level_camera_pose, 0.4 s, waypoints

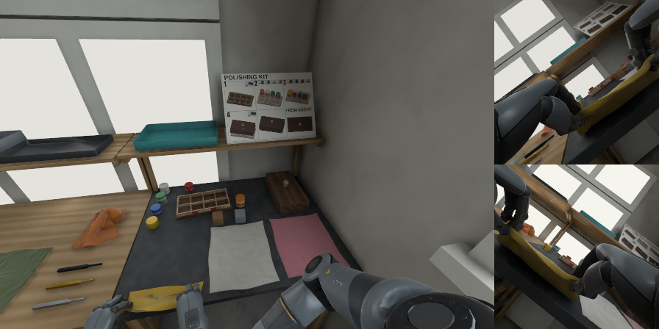R -185 660 272, -24 73 64, -25 -68 68, 0, tips 15 36 124, 24 52 125, 6 51 125, -13 48 121. L -361 659 242, 1 72 69, 0 69 -72, 0, tips 17 -37 123, 24 -52 124, 6 -53 125, -13 -47 121. Base. Head -25 32. Camera 720, 0 53 85, 100 0 0
R454665318476573564475432568000t500500500i500500500m500500500r500500500 L410665311501572569500569428000t500500500i500500500m500500500r500500500 B500500500 E500500

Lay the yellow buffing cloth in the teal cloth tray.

R455631339480583553471444578000t505528488i498481491m500491495 L411631332500582557500557418000t503474489i499515493m500508496r499499500
